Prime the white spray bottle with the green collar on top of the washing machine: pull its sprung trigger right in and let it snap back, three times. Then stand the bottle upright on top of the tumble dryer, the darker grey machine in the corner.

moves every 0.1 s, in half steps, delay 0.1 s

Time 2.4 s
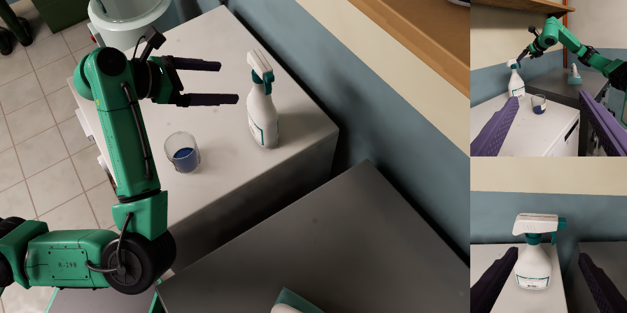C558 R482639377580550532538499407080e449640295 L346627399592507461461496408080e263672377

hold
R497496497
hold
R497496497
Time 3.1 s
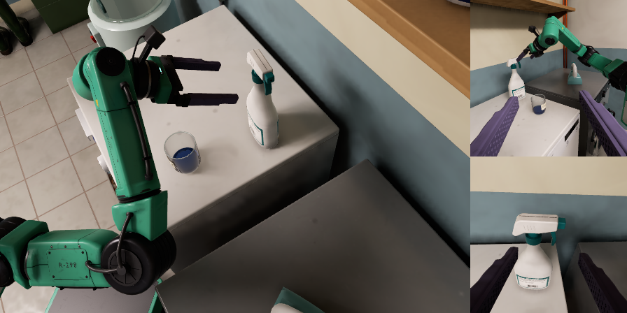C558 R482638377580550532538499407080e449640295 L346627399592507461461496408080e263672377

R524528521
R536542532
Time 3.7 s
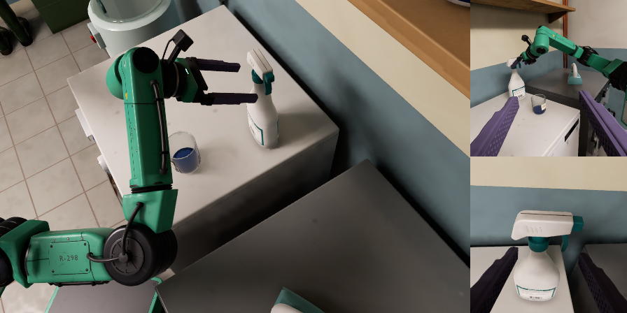C558 R494650386580550532537499407080e449640298 L346627399592507461461496408080e263672377

R540526517
R531520514
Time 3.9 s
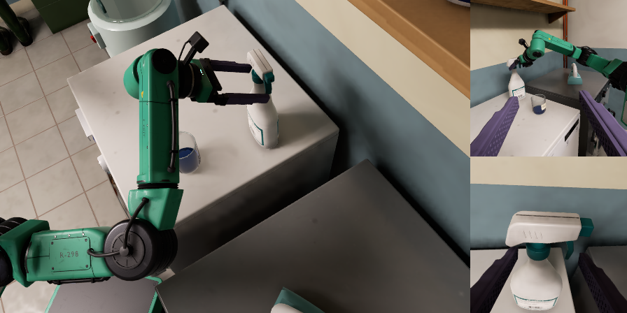C558 R499654388580550532537500407080e449640299 L346627399592507461461496408080e262672377

R524514510
R513506504
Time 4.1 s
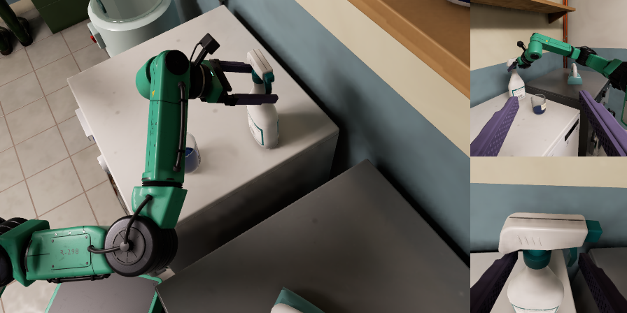C558 R502656390580550532537500407080e449640300 L346627399592507461461496408080e262672377

hold
hold
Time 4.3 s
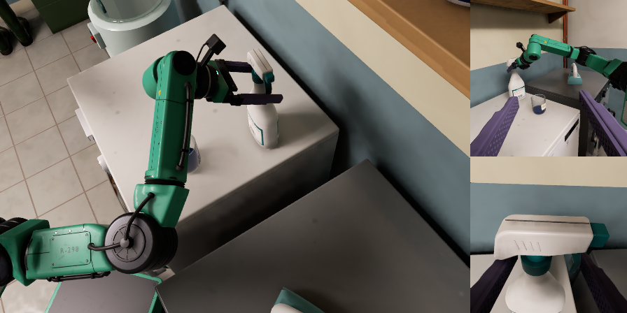C558 R504657390580550532537500407080e449639300 L346627399592507461461496408080e262672377

hold
hold
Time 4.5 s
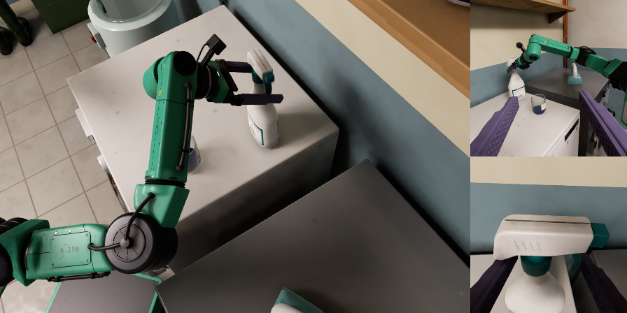C558 R504656390580550532537500407080e449640300 L346627399592507461461496408080e262672377

R496498501500500500460
R496498504500500500460
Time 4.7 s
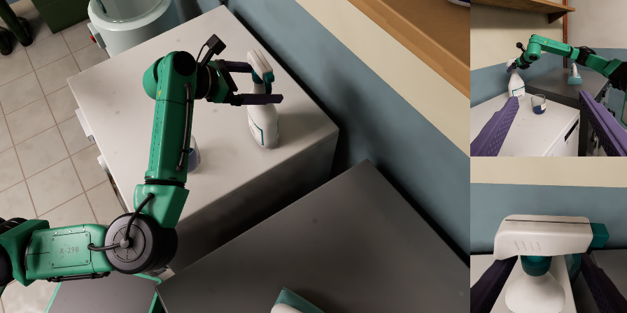C558 R503656391580550532537500407080e449639300 L346627399592507461461496408080e263672377

R496498504500500500460
R497498500500500500467
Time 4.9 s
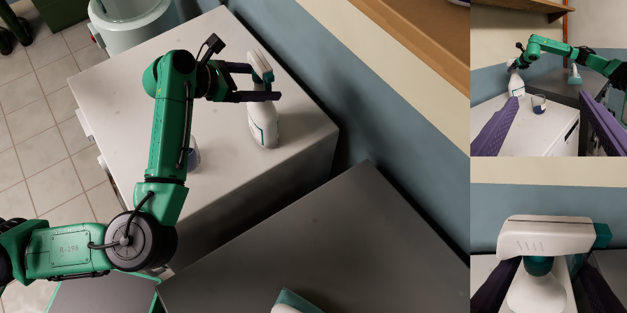C558 R503657391580550533537501407057e449639300 L346627399592507461461496408080e263672377

R497496497
hold
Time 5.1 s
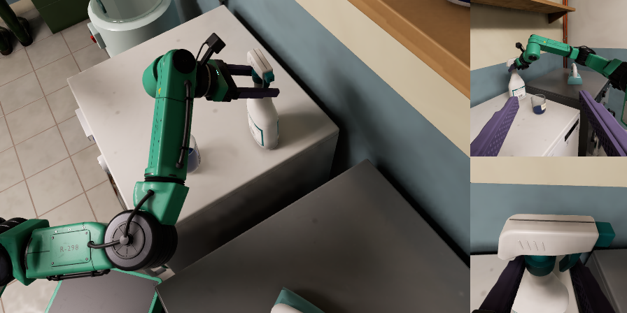C558 R503657391580550533537501407052e449639300 L346627399592507461461496408080e263672377

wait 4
R496494499
hold
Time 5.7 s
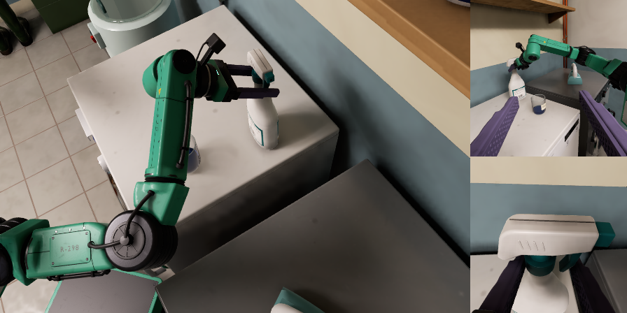C558 R503657391580550532537501407052e449639300 L346627399592507461461496408080e263672377

hold
R496494496
hold
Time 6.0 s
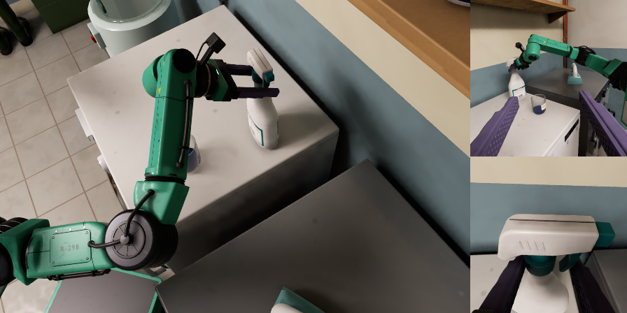C558 R503657391580550532537500407052e449639300 L346627399592507461461496408080e262672377

R496494496499500499524
R497494494
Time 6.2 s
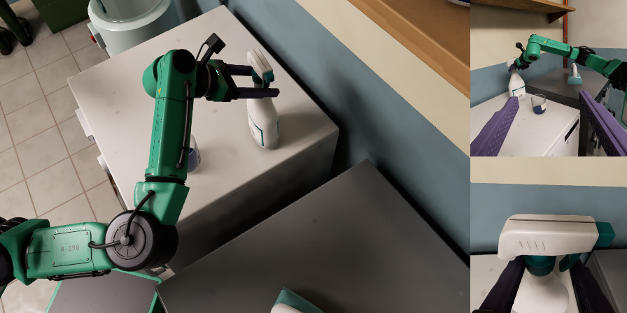C558 R503657391580550532537500407052e449639300 L346627399592507461461496408080e262672377

R498494490
hold
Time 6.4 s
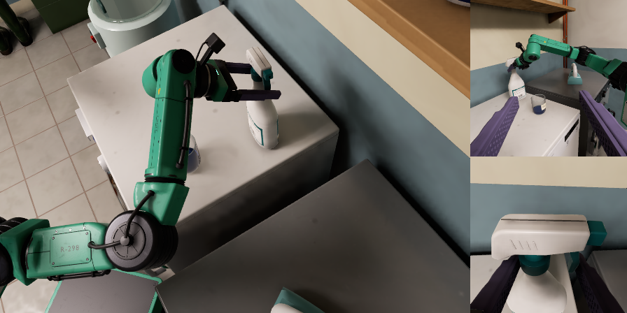C558 R503656390581550532537500407076e449639300 L346627399592507461461496408080e262672377

hold
hold
